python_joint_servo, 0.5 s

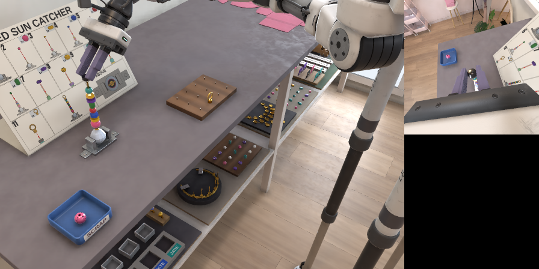R joints 65 86 -86 97 -64 55 -40, 823 -5 224, 33 67 -67, 89 -45 -1, 21. Torso joints 666. Camera 448 711 696, 10 -75 -65, -99 -16 3
arm.servo_j([1.134, 1.508, -1.497, 1.687, -1.119, 0.957, -0.698])
arm.gripper.move(0.021)
torso.move(0.666)

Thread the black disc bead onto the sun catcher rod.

arm.servo_j([1.135, 1.500, -1.502, 1.684, -1.124, 0.956, -0.704])
arm.gripper.move(0.000)
